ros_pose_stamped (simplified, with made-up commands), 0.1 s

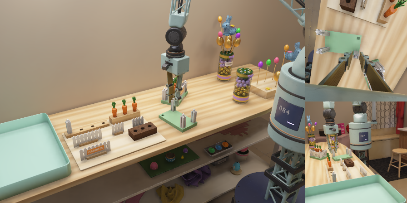R 458 -427 844, 0 0 -100, 17 -99 0, 30. Base. Camera 1193 645 1543, -43 -76 -48, -87 50 0
pose: {position: {x: 0.4580, y: -0.4270, z: 0.8437}, orientation: {x: 0.997, y: 0.083, z: 0.002, w: 0.000}}
gripper: {position: 0.0303}
base: {forward: 0.0000, left: 0.0000, turn_left: 0.000}

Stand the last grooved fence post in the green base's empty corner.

pose: {position: {x: 0.4624, y: -0.4272, z: 0.8887}, orientation: {x: 0.997, y: 0.083, z: 0.001, w: -0.001}}
base: {forward: 0.0001, left: 0.0000, turn_left: 0.000}
